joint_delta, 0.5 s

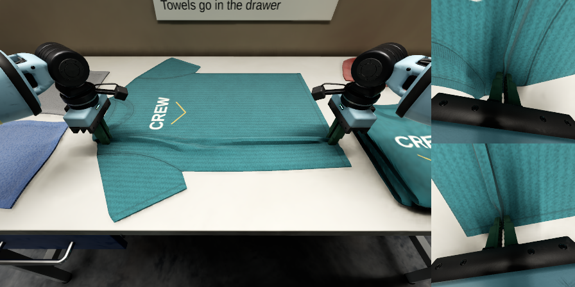R joints 119 46 -88 81 88 -89 -55, 598 -315 815, 0 1 -100, 100 0 0, 6. L joints 123 44 -94 81 91 -86 -53, 600 297 815, 0 0 -100, -100 1 0, 6. Torso joints 315. Base. Head 0 48. Camera 221 0 1214, 67 0 -74, 0 -100 0

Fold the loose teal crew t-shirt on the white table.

R539505498506512486500495 L529503515505501473503501 B500500500
